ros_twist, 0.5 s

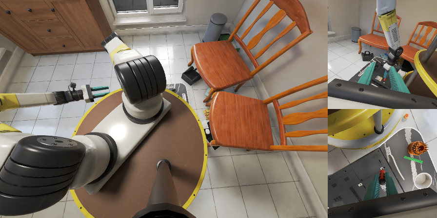R 265 -318 385, 0 0 -100, 87 48 0, 16. L 456 -98 706, -39 -85 -34, -91 42 0, 40. Camera -99 -43 1375, 23 -28 -93, -77 -64 0

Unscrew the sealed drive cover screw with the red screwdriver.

right_twist: {linear: {x: -0.005, y: -0.001, z: 0.001}, angular: {x: 0.00, y: -0.01, z: -2.10}}
right_gripper: {position: 0.000}
left_twist: {linear: {x: 0.000, y: -0.001, z: 0.000}, angular: {x: 0.00, y: 0.00, z: 0.00}}
left_gripper: {position: 0.040}
